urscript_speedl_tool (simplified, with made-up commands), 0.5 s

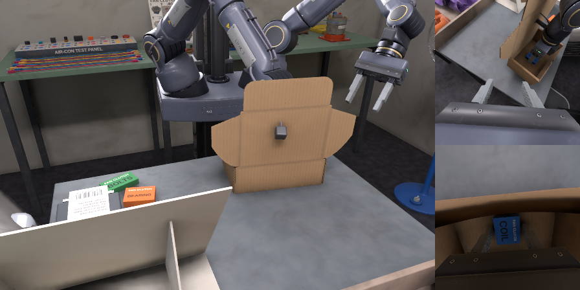R 130 476 763, 0 100 0, -99 0 -17, 60. L 358 309 798, -47 78 -40, -71 -7 70, 60. Base. Camera 495, 0 47 88, 100 1 0

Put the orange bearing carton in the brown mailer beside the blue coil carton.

right: speedl(in_tool([0.002, 0.007, -0.106, 0.00, 0.00, 0.00]), a=5)
right: rq_move(115)
left: speedl(in_tool([0.000, 0.000, 0.000, 0.00, 0.00, 0.00]), a=5)
left: rq_move(117)
set_base([0.000, 0.000, 0.000])
